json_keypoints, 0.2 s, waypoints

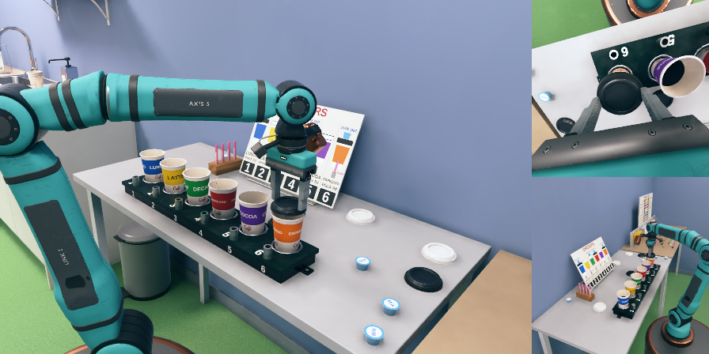R 455 -91 166, 0 0 -100, -39 92 0, 70. Base. Camera 60 -871 572, 37 85 -37, 92 -39 2
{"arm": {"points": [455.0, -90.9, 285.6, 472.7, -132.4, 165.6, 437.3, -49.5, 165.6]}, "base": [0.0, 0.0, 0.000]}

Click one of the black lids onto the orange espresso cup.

{"arm": {"points": [455.2, -90.3, 269.4, 471.1, -127.3, 149.5, 439.5, -53.4, 149.4]}, "base": [-0.1, 0.1, 0.000]}
